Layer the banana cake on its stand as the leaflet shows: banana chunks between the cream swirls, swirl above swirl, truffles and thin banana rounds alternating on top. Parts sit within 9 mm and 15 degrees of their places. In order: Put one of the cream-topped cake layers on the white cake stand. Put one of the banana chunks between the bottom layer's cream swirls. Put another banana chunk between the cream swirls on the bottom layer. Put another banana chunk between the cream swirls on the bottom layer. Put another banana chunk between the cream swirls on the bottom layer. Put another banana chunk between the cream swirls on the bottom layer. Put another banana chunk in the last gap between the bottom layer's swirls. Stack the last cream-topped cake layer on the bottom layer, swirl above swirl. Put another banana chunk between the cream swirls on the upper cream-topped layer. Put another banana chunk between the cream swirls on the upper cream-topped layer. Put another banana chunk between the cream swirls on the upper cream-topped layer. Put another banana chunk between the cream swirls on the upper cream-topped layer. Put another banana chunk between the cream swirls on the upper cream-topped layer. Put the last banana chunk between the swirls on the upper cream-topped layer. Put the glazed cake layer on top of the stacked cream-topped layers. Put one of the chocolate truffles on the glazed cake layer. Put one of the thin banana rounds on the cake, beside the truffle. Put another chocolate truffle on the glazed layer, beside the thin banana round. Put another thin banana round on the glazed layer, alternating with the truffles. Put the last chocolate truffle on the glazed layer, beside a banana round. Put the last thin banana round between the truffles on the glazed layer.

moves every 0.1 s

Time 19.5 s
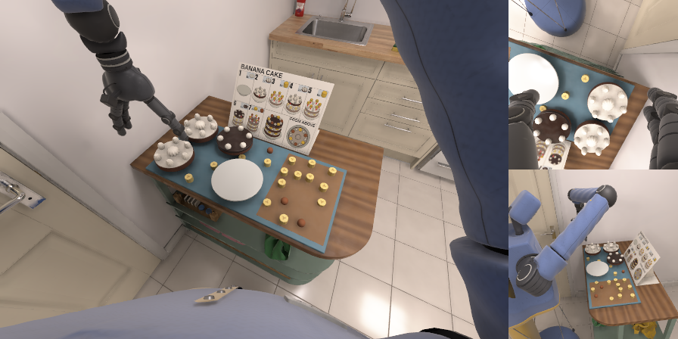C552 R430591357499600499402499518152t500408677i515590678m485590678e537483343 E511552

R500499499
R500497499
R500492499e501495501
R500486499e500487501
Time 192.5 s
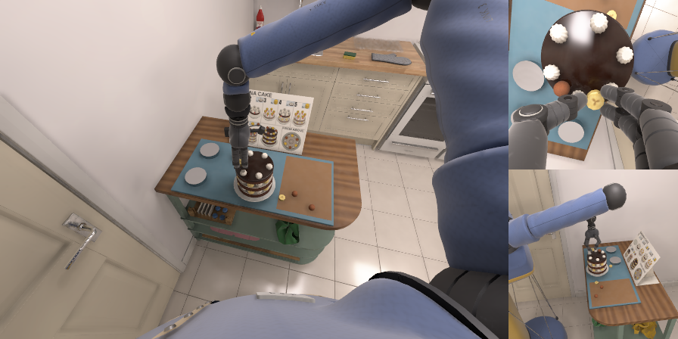C551 R490642376499600500494500400018t500480676i515520678m485521678e588510372 E492551

R497499498500530500500e501508502
R497499498500530500500
R497499498500530500500
R497499498500530500500e501509502
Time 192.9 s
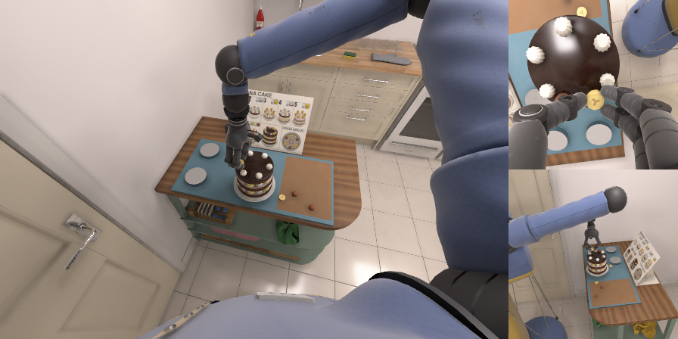C551 R489642376499600500450499414018t500480676i515520678m485521678e589513373 E492551

R497498498500530500500
R497498498500530500500
R497499498500529499500e500507502
R497499498500528499500
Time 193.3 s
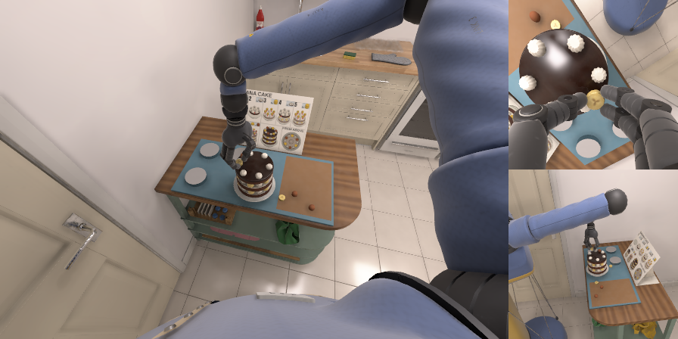C551 R488642375499600500420499440018t500480676i515520678m485521678e588516373 E492551

R497499498501524500500
R498499498501519500500
R498499497500513500500
R498499498500508500500e500501500
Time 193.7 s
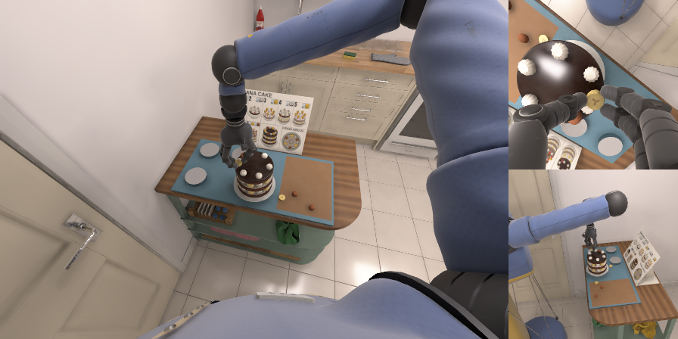C551 R488642375499600500405500468018t500480676i515520678m485521678e588518374 E492551

R498499498500505500500t500506499i500497499
Rt500504499i500498499m500494498
hold
Rt500505498
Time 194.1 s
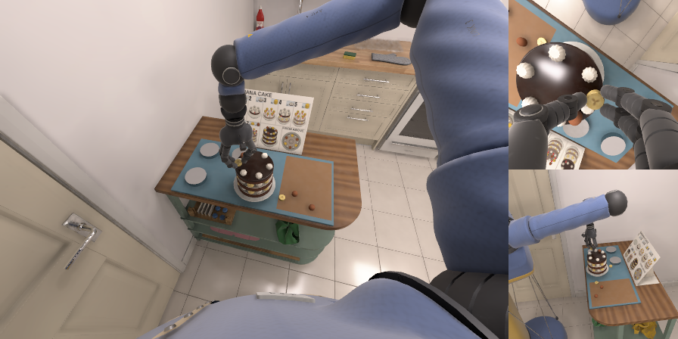C551 R488642375500600500404500471019t500479677i515520677m485521678e588518374 E492551

hold
R500501499
R501506499
R501510498
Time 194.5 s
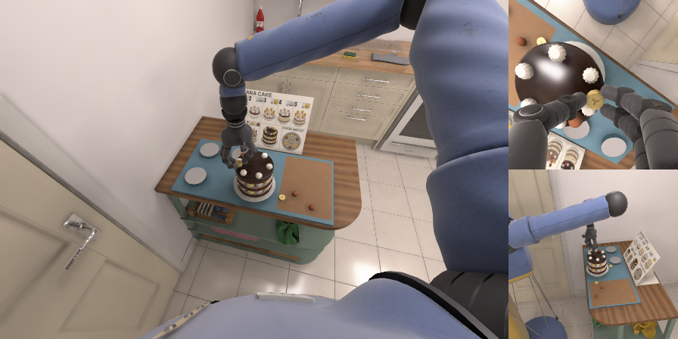C551 R488644375500600500404500471019t500479677i515520677m485521678e588519374 E492551

R501512498
R500510499
R499506499
R499503498
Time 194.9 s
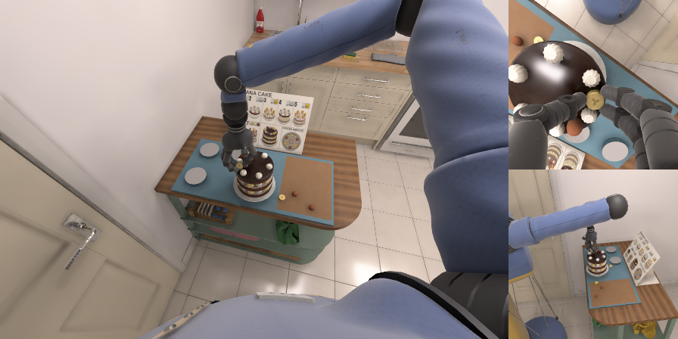C551 R488648375500600500404500471019t500479677i515520677m485521678e588522375 E492551

hold
hold
hold
R499499499500500499500t500503499i500499500m500497499
Rt500501500i500499500m500499500
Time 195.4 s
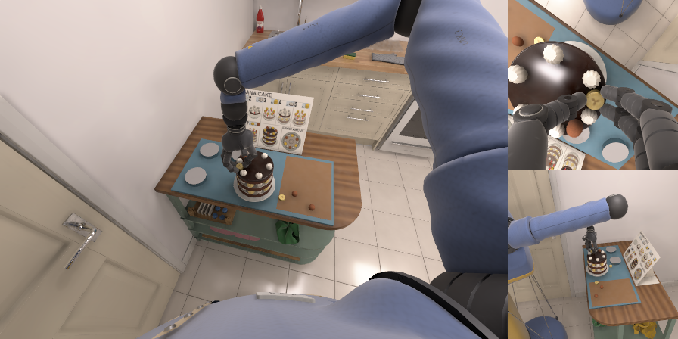C551 R488648375500600500404500471019t500479677i515520677m485521678e588522375 E492551

Rt500498500i500502500m500502500
Rt500497500i500503500m500503500
Rt500496500i500505500m500504500
Rt500493500i500507500m500506500
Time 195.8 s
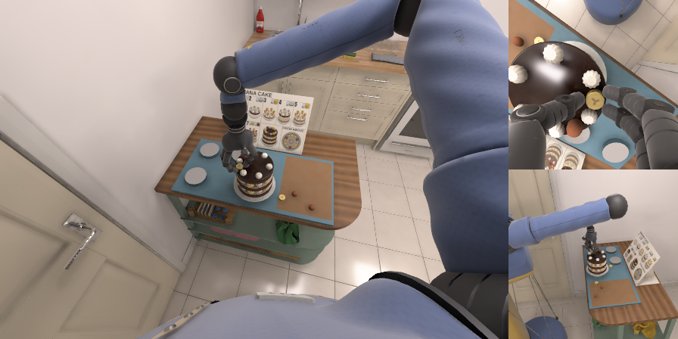C551 R488648375500600500404500471027t500475677i515524678m485525678e588522375 E492551

Ri500505500m500504500
hold
hold
hold
R499495499
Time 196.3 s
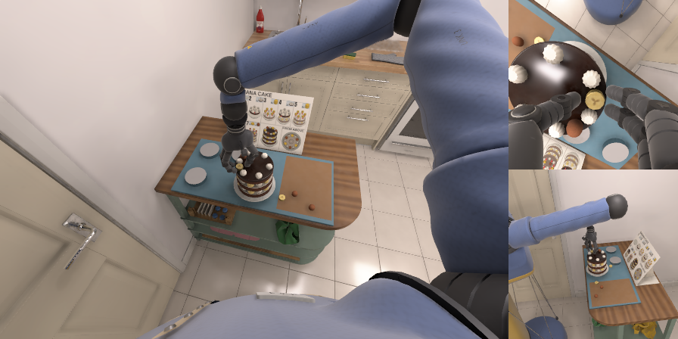C551 R488648375500600500404500471035t500470677i515528678m485528678e588522375 E492551

R499490499
R504483498500499500500
R514477497500498500500e517484492
R526478497500493500500
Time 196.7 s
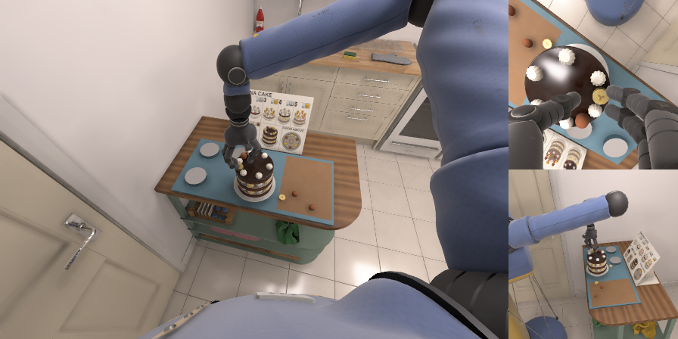C551 R492642374500600500405500470035t500470677i515528678m485528678e592517373 E492551

R536484496499486499500
R542490496499483499500
R542495496500482500500e542495484
R541499496500481500500
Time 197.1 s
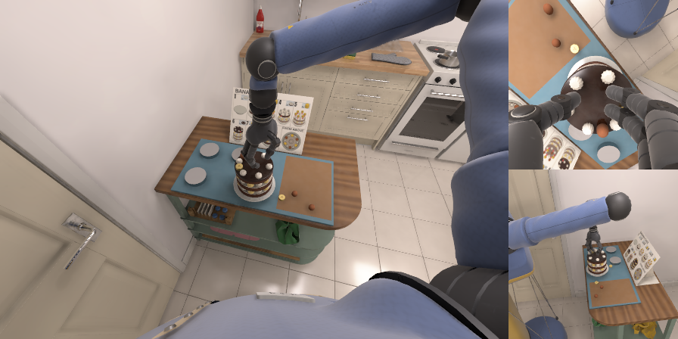C551 R511637373500600500417500444035t500470677i515528678m485528678e609513366 E492551

R540502496500481499500
R539506495500481499500
R539509496500481499500e536506483
R538514496500481499500e535507483
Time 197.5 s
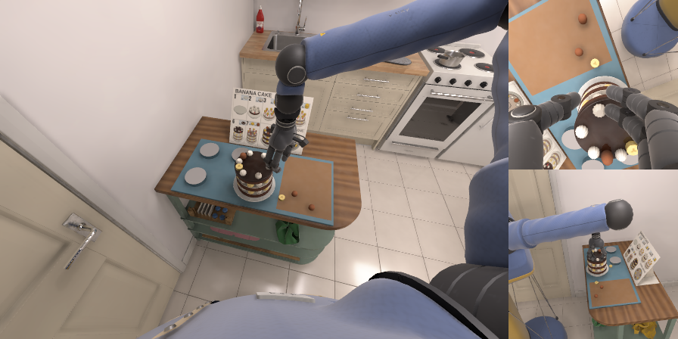C551 R529641372500600501437501422035t500470677i515528678m485528678e625515359 E492551

R536518496499481499500
R533523496499481499500
R529528497500482500500
R524534497501485500500e521523491
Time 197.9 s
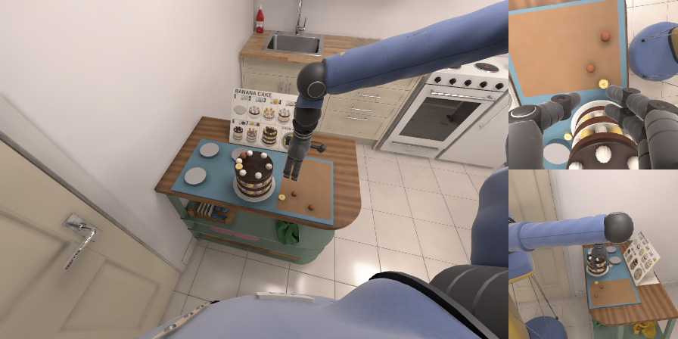C551 R542651371500600500458500409035t500470677i515528678m485528678e638521353 E492551

R521542497501490500500e514525495
R515545498500495500500e508528499
R509546499e504530502
R503541499e502531503
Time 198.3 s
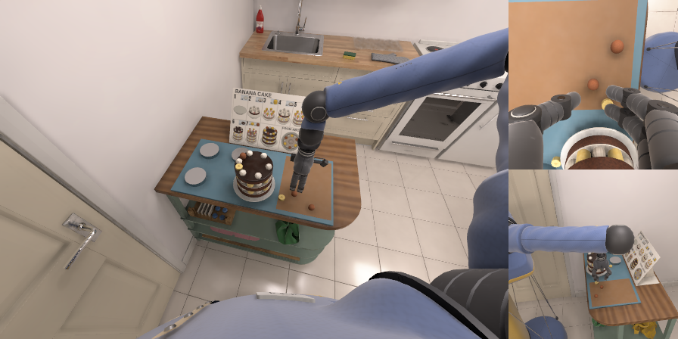C551 R549674371500600499468499405035t500470677i515528678m485528678e641533353 E492551

R499532499501500500500e503536501
R498523498e504532499
R499514498501500500500
R498506499
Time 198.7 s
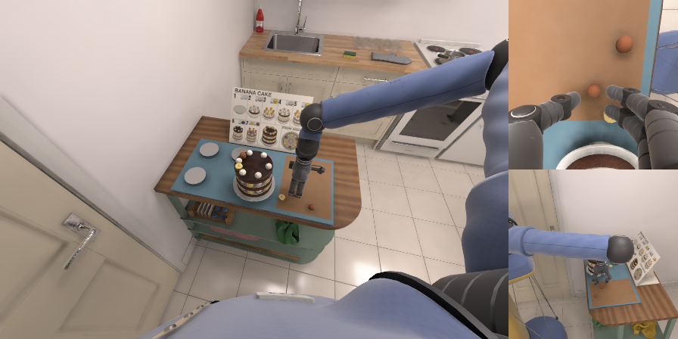C551 R549683371500600500468500405035t500470677i515528678m485528678e641544354 E492551

hold
hold
hold
hold
R500505499t500498500i500503501m500502500
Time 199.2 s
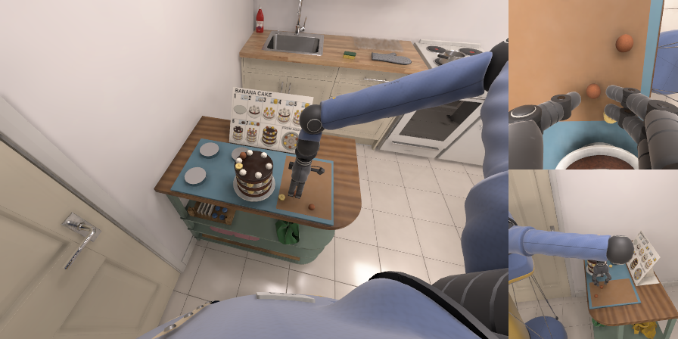C551 R549683371500600500468500405035t500470677i515528678m485528678e641544354 E492551

R501512500500499500500
R500516500i500502500
R499515500
R499512498
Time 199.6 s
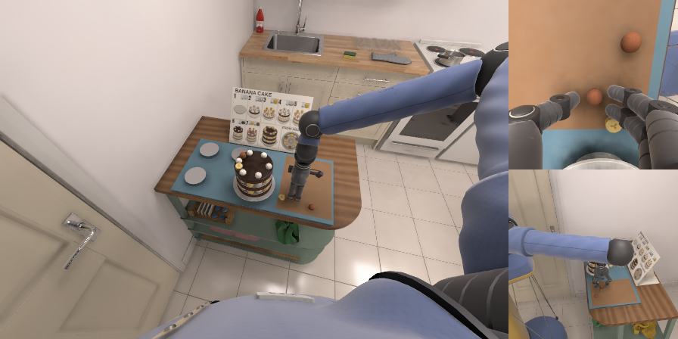C551 R549690371500600500469500405039t500468677i515530678m485530678e640549355 E492551

R500507498
hold
hold
hold
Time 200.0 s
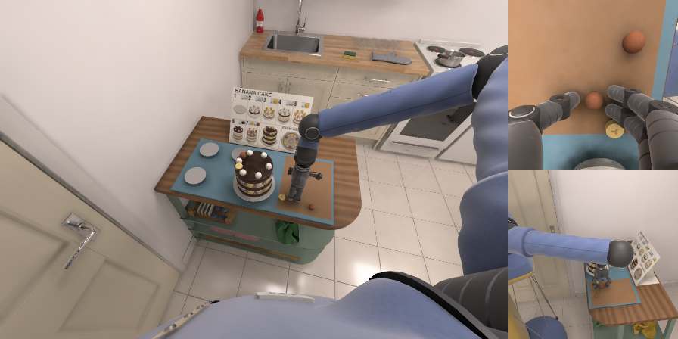C551 R550692371500600500469500405039t500468677i515530678m485530678e640550355 E492551

hold
Rt500502500m500499500
Rt500510500i500491500m500490500
Rt500513500i500488500m500488500
Rt500508500i500488500m500488500
Rt500506500i500495500m500494500
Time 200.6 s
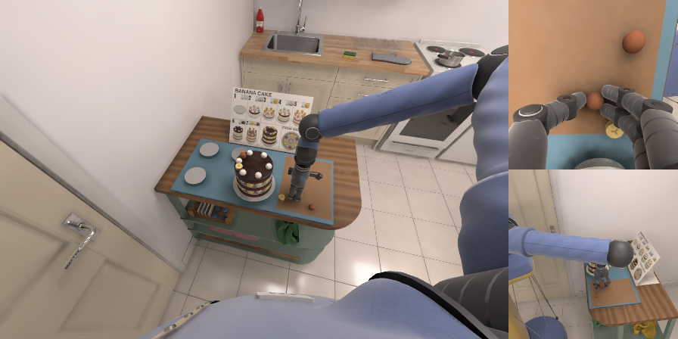C551 R550692371500600500469500405019t500479677i515520678m485521679e640550355 E492551

R499499499t500502499i500500499m500499499
Rt500506498i500499499m500496498
Rt500508496i500496498m500494497
Rt500509496m500492497
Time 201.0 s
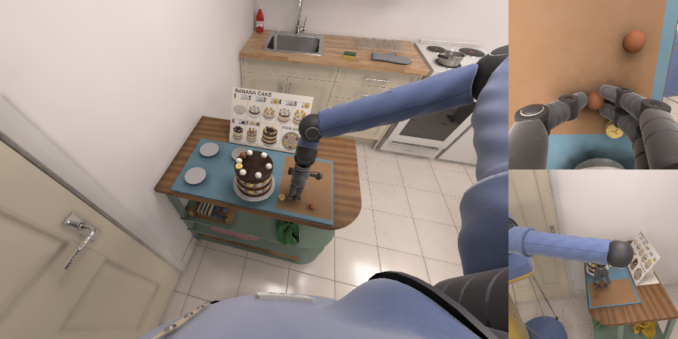C551 R550692371500600500469500405016t500481676i515518677m485521678e640550355 E492551

R499495499t500508497i500495499m500491497
R499489499i500496499
R499479499500500501500e506488496
R498469499e506482495
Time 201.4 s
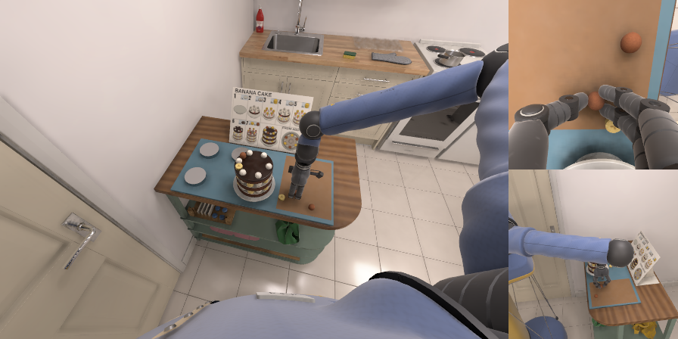C551 R549688371500600500469500405015t500482676i515517677m485520678e641547354 E492551

R495459498500499500500e504478496
R491451498e502473497
R486447498500499499500e497471500
R481449497499498499500e494472502
